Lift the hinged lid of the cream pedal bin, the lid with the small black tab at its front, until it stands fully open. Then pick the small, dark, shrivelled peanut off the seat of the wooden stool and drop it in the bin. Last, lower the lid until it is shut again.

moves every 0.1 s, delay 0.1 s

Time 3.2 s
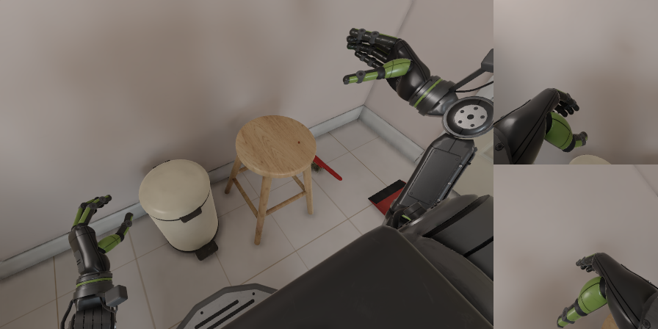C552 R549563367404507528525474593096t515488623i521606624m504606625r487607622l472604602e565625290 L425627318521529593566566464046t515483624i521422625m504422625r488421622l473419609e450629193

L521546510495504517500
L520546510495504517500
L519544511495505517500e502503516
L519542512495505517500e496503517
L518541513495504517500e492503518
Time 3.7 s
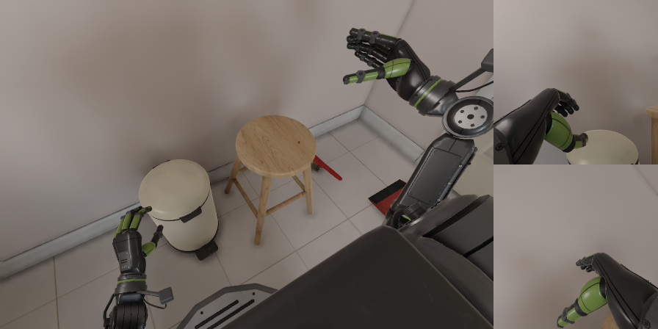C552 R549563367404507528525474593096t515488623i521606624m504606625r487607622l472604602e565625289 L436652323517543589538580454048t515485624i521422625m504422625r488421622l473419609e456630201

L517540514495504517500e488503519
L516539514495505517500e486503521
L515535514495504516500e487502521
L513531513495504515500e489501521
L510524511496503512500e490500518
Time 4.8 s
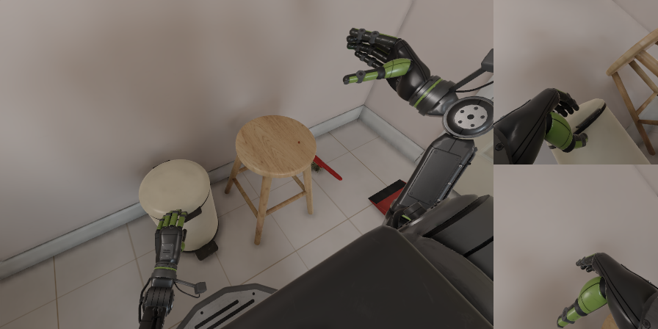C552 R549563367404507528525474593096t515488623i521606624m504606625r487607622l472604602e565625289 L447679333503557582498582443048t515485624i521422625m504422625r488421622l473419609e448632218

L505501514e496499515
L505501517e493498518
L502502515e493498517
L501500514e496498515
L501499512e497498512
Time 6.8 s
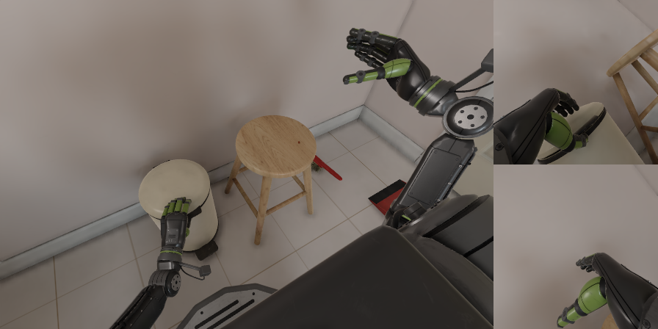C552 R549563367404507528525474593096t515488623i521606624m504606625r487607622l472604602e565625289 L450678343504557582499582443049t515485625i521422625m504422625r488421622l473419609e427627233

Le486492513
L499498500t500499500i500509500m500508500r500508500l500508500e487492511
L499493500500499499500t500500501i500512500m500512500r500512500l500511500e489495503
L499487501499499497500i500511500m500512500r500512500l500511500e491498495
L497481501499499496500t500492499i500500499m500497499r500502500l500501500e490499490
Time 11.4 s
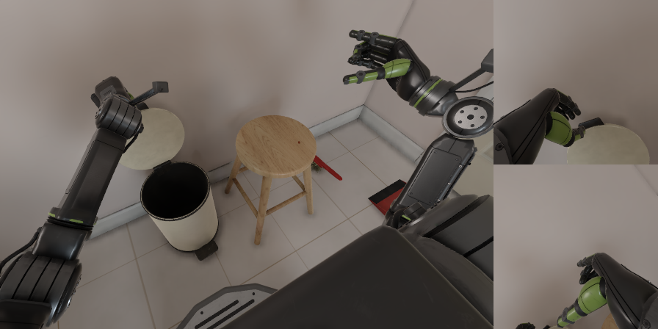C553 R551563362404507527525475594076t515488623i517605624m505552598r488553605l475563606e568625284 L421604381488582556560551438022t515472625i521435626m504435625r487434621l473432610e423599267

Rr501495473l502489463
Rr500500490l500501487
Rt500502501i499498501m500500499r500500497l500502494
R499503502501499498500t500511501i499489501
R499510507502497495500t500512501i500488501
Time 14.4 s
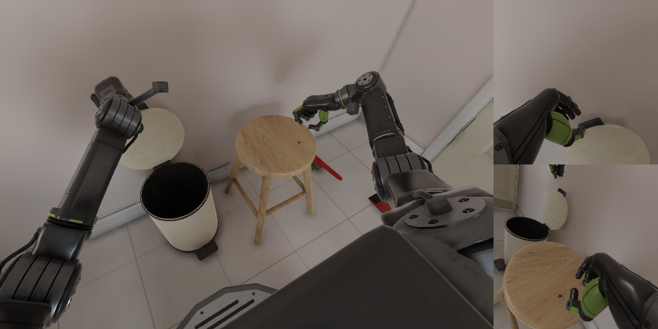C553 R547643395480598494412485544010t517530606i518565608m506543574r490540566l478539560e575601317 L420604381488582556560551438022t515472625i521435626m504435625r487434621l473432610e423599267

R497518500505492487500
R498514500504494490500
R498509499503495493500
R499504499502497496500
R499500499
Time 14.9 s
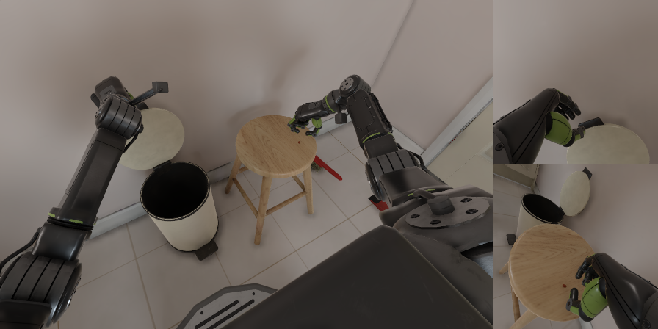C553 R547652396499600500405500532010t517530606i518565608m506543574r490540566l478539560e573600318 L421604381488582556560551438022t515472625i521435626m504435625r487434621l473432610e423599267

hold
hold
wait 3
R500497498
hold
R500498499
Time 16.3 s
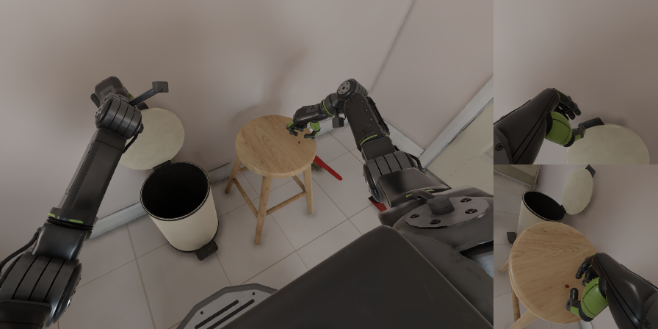C553 R546656396500600500405500532010t517530606i518565608m506543574r490540566l478539560e572601318 L421604381488582556560551438022t515472625i521435626m504435625r487434621l473432610e423599267

R498512499
R499510499
R499508500
R499506500
R500503499
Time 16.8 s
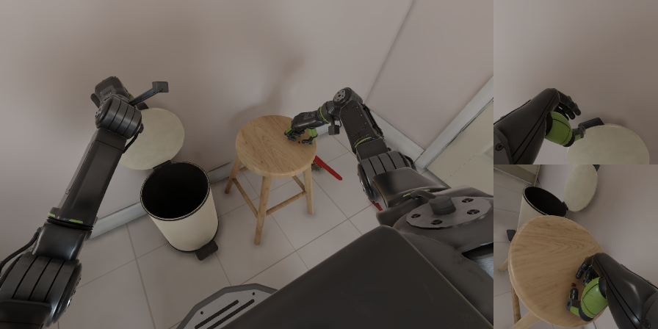C553 R546662396500600500405500532010t517530606i518565608m506543574r490540566l478539560e570602318 L421604381488582556560551438022t515472625i521435626m504435625r487434621l473432610e423599267

R501502499i499500500
hold
Rt500500501i499500501
Rt500504501i500496501
hold
R500502498i501496501
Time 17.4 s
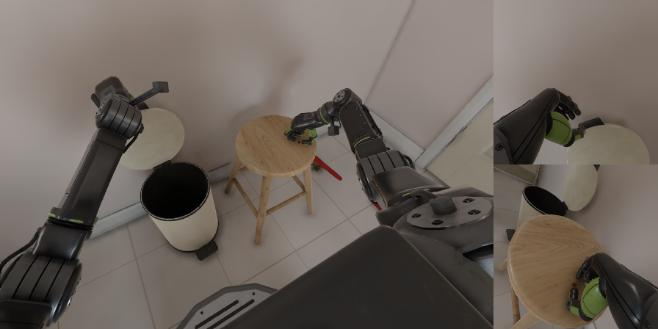C553 R546662396500600500405499532008t518530606i518564607m506543574r490540566l478539560e569602319 L421604381488582556560551438022t515472625i521435626m504435625r487434621l473432610e423599267

Rt500503500i501496500
Ri501495500
hold
Rt500496501i500496501
Ri500496501
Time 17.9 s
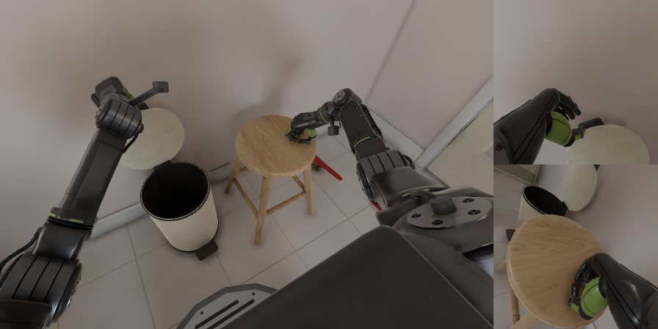C553 R546662396499600501405499532000t518535606i519557607m506543574r490540566l478539560e569602319 L421604381488582556560551438022t515472625i521435626m504435625r487434621l473432610e423599267

Ri500496501
Rt500498500i500496500
Rt500502499i500499499
Rt500505498i500498498m500500497r500500497l500500498
R501501498l501500497
R501497498i500498500m500500497r500500497
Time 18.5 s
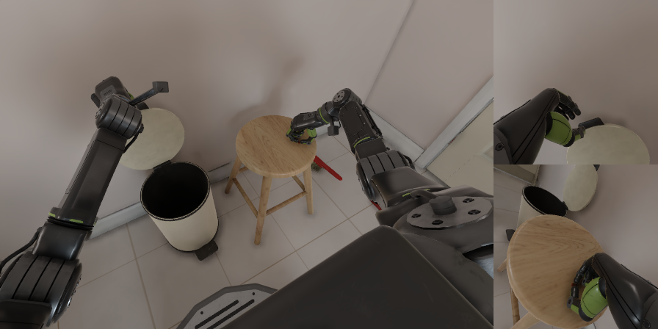C553 R546662396499600500405499532000t517534605i519553606m506543574r490540566l478539559e569602319 L421604381488582556560551438022t515472625i521435626m504435625r487434621l473432610e423599267

R501493498m500500497r500500497l501501497
R500489499t500502500i500498500m500500497r500500497
R500486499i500497499m500500497l500500498
R500482499t500503500m500500497r500500497l500500498
R500480499m500500497l500500498
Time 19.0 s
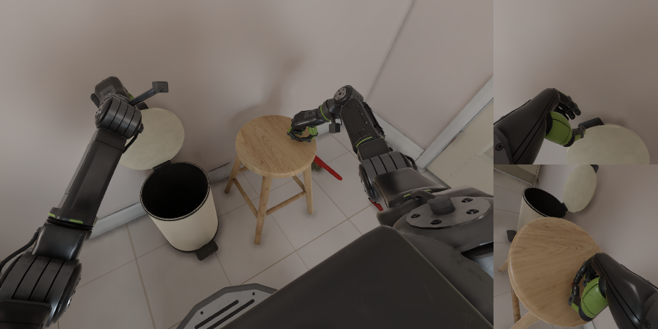C553 R546659396500600500405500532000t518536605i519552607m506543569r490540561l479540555e570602318 L420604381488582556560551438022t515472625i521435626m504435625r487434621l473432610e423599267

R500486499t500504499i500497499r500501498l500501498
Rm500501498
Ri501496498l500501499
Rt501505498r500501499
R498498499
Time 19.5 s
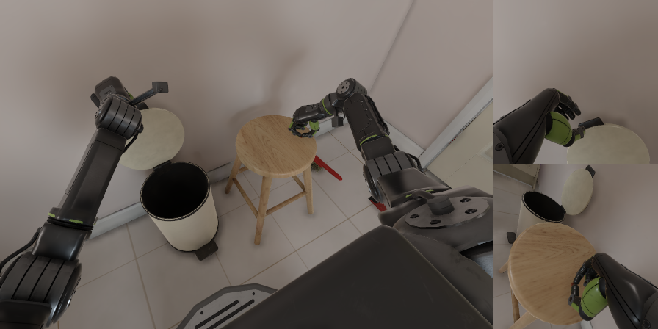C553 R546654396500600500405500532000t517536606i519551607m506544565r490541558l478541553e572601318 L420604381488582556560551438022t515472625i521435626m504435625r487434621l473432610e423599267

R491496496501500501500
R482495493502500502500
R471494490502500503500
R461493487503500504500
R455494485503500505500
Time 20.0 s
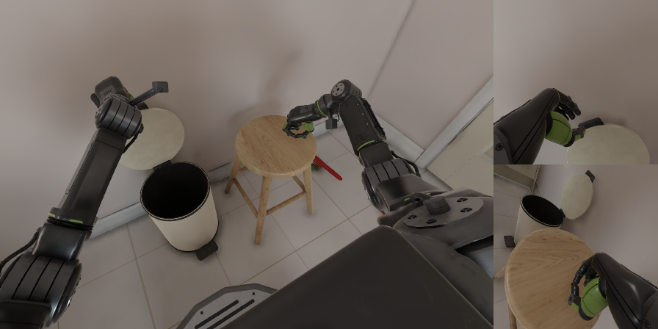C553 R538653394497600502405497532000t518536607i520551607m506544565r490541558l478541552e571605315 L421604381488582556560551438022t515472625i521435626m504435625r487434621l473432610e423599267

R451496483503500505500
R449498483503500505500
R449500483503499505500
R449501484503499506500
R449503483504500505500e476516487
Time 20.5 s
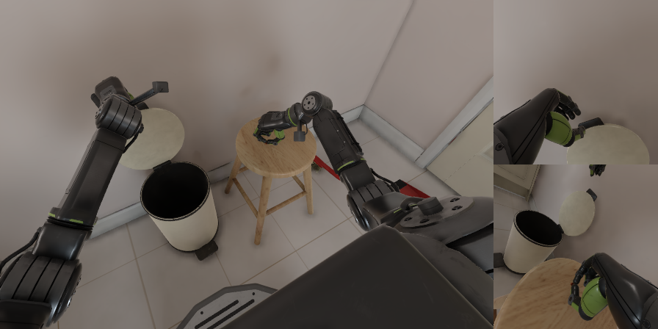C553 R512651385488599508406486531000t518536607i520551607m506544565r490542558l478541552e565614307 L421604381488582556560551438022t515472625i521435626m504435625r487434621l473432610e423599267

R449504483504500505500e474515486
R450505483503500505500
R451507484503500505500
R450510483504500505500
R450512483504500505500
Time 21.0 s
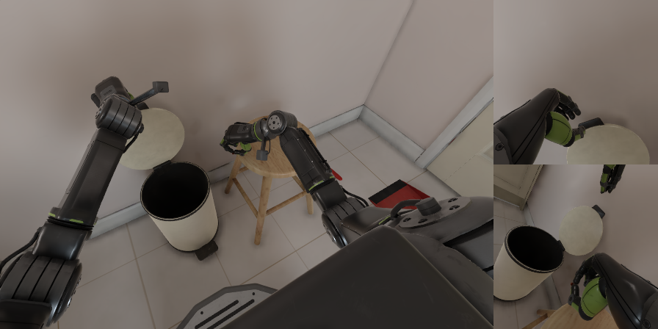C553 R485654377479597514408476530000t518536607i520551607m506544565r490542558l478541552e552621301 L421604381488582556560551438022t515472625i521435626m504435625r487434621l473432610e423599267

R451513484503500505500e477506491
R451514485504500505500e486502498
R453517484504500506500e492498503
R454520484504500506500e492496506
R456523485505500507500e488495508
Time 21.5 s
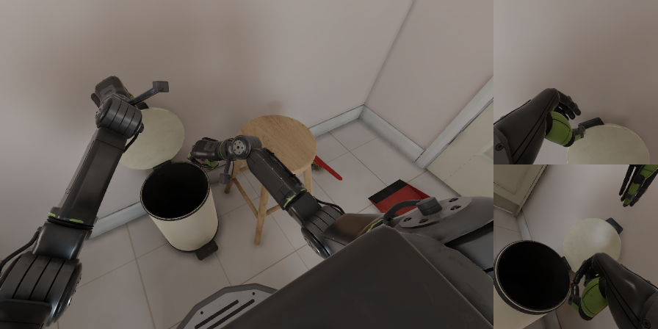C553 R458662369470593520410465528000t518536607i520551607m506544565r490541558l478541552e542623298 L421604381488582556560551438022t515472625i521435626m504435625r487434621l473432610e423599267

R462526488505499507500e485495507
R470527490504500507500e479496503
R480523493504501505500
R489517495503501503500
R495509498502500502500
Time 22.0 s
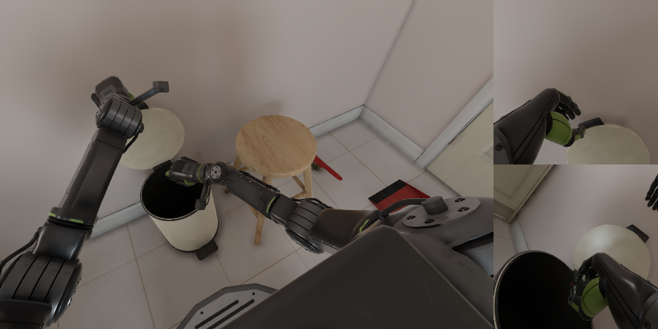C553 R439676363460588526415454524000t518536607i520551607m506544565r490541558l478541552e533621300 L421604381488582556560551438022t515472625i521435626m504435625r487434621l473432610e423599267

hold
hold
hold
Rt500502498i500498499
Rt499500500i500499500
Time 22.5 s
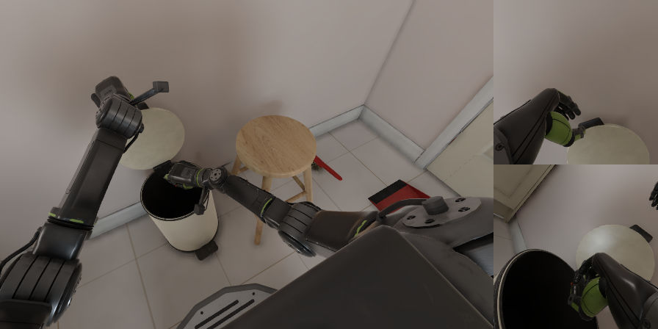C553 R438678363458587528416452524000t518536607i520551607m506544565r490541558l478541552e530621299 L421604381488582556560551438022t515472625i521435626m504435625r487434621l473432610e423599267

Rt500498500i500502500
Rt500495501i500505500
Rt500489500i499514500m500500502r500500502l500500502
Rt500492501i498514501m500499505r500498503l500500503
Rt500496500i498510500m500500506r500499506l501498505
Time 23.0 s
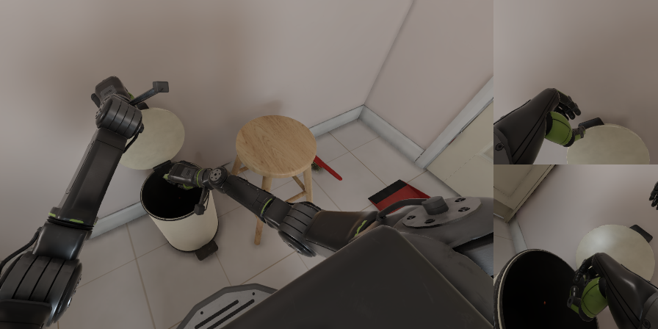C553 R438678363458587528416452524004t517531607i519557607m506544565r490541558l478541553e530621299 L421604381488582556560551438022t515472625i521435626m504435625r487434621l473432610e423599267

Rt500500499m500500506
Rm500500505r500500504l500500502
Rl500500502
Rr500500502
hold
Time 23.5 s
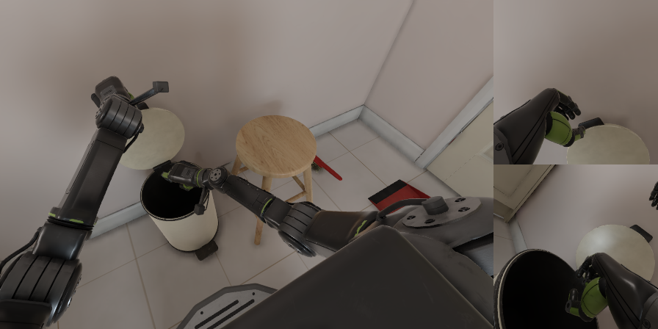C553 R438678363458587528416452524013t517528606i517567607m506544574r490540565l478540558e530621299 L421604381488582556560551438022t515472625i521435626m504435625r487434621l473432610e423599267

hold
Rl500499501
R501495499 L498500502
R502487499 L494504508
R504477499t499491501i499510500 L491508513499500501500
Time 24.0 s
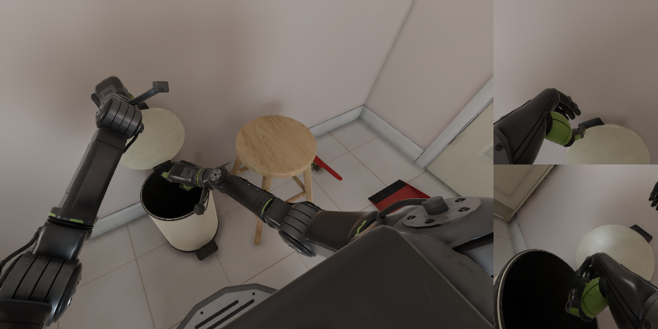C553 R438678362458587528416452523013t517528606i517567607m506544574r490540566l478539560e530621299 L421604382488582556560551438022t515472625i521435626m504435625r487434621l473432610e423599267

R508467498t497484508i497519512 L490511515e501487510
R514460498t498478516i497529518 L490514515499500501500e500486510
R523457499t498471515i499530513 L491515512500500501500e501488509
R529458501t502476509 L494515509500500501500e502490507
R534460502t501484502 L496514506499500501500e502491506
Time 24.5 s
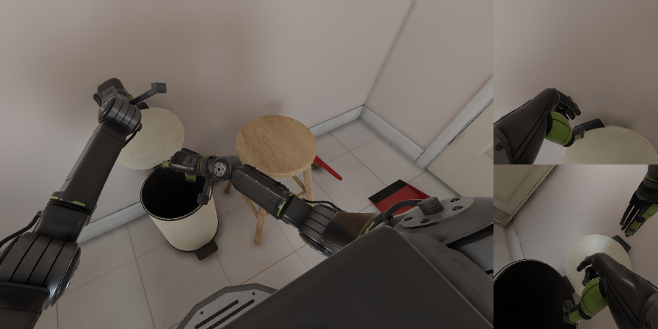C553 R444660362458586528416452524051t515504621i514598625m506544574r490540566l478539560e543623298 L415611389486583554559551437022t515472625i521435626m504435625r487434621l473432610e424592272

R538463503t500494500 L497514504499500501500e502494504
R541467504t498498499 L498513502500500501500e502496503
R543471505t499499500 L499511501500500501500e502497502
R544473506 L499510500e502498502
R546475507 L500508497500500501500e499501499
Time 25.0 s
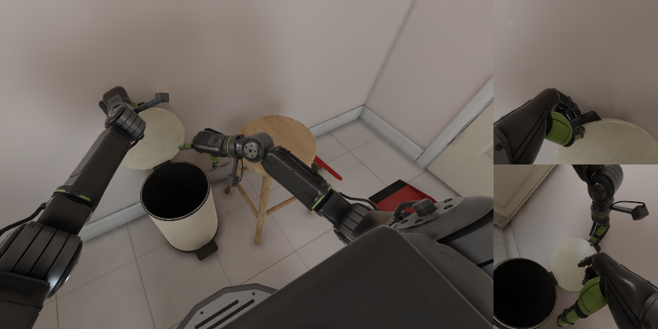C553 R465642364458586528416452524071t515488623i515606624m506544574r490540566l478539560e562621298 L414619392485583554558551437022t515472625i521435626m504435625r487434621l473432610e425589274

R547477507 L504503491501501501500e492507494
R547479507 L509500485502501501500e487513487
R548480507 L514499478503502501500
R548482507 L519500471503503503500
R548483507 L524504464504503504500
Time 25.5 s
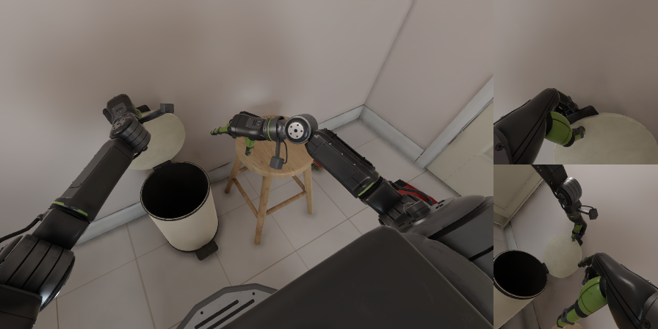C553 R490631368458587528416452524072t515488623i515605624m506544574r490540566l478539560e583612298 L417621386484581556556554437022t515472625i521435626m504435625r487434621l473432610e420594269

R548485507500499500500 L527508461505503504500
R544487507 L528512460505504504500r500501501
R536489506 L527517460504504505500r500501500
R527492504 L526522461504503505500
R518495503 L525526463504503505500e499517474
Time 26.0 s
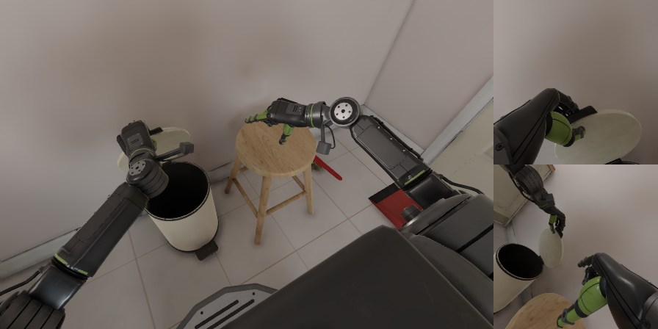C553 R514623372458586527416451523072t515488623i515605624m506544574r490540566l478539560e596603295 L431627367481575563547563438022t515472625i521434626m504435625r487434622l473432610e415609252

L524530466504503505500e499513478
R501499500 L521533468504503505500
L520536471503503505500
L519539474503502506500
L517542477503502506500
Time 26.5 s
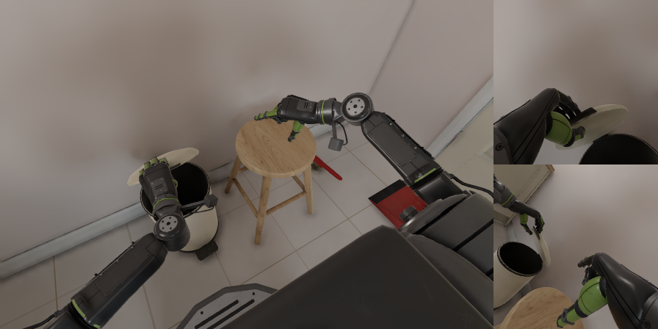C553 R519622373458587527416452523072t515488623i515605624m506544574r490540566l478539560e598602294 L443643349478568570537572441022t515472625i521435626m504435625r487435621l473432610e417618239

L515544480503502506500t500509500i500491500m500491500r500490500l500491500e516509493
L511544485503501506500t500514500i500487500m500487500r500488500l500487500e518507499
L508540489503501506500r500488500e520506503
L505532493502501505500t500509499
L503524497501500503500t500505499
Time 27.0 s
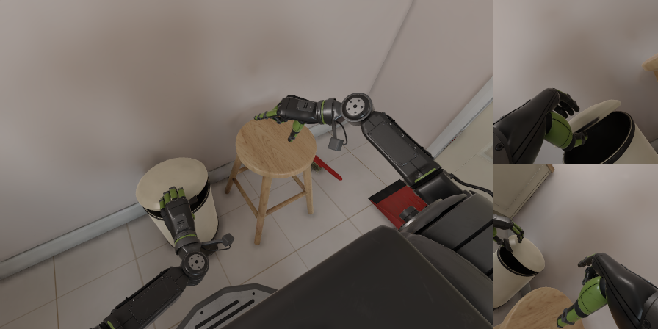C553 R519622373458587527416452523072t515488623i515605624m506544574r490540566l478539560e598602294 L451666339472561574527579445046t515484625i521423626m504423625r487424621l472421610e427623236

L502518499500500502500
L501514499
L500510499501500501500t500498500
L500509499t500497500
L500508499500500501500t500496500
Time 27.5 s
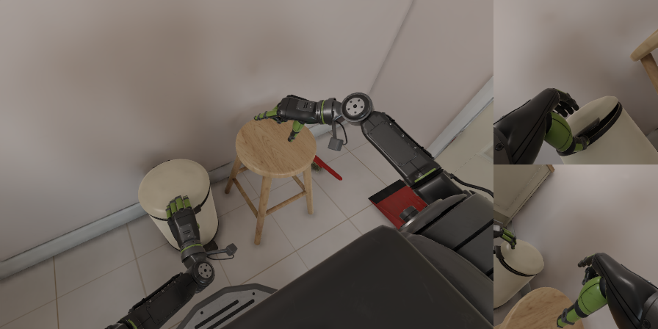C553 R519622373458587527416452523072t515488623i515605624m506544574r490540566l478539560e598602294 L451676338470558576523581446053t515489624i521422626m504422625r487421621l472419610e434624239

L500508499t500496500
L500508499500500501500
L500506500t500496500
L500503500
Lt500499500
